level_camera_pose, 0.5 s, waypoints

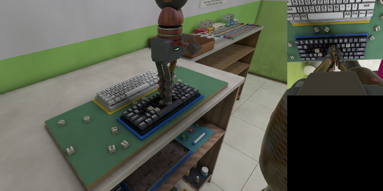R 63 297 461, 0 100 0, 74 0 67, 0. Camera 364, -2 54 84, 100 3 0
R516574365500600500574500567000

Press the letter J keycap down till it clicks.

R515572365500600500574500567016
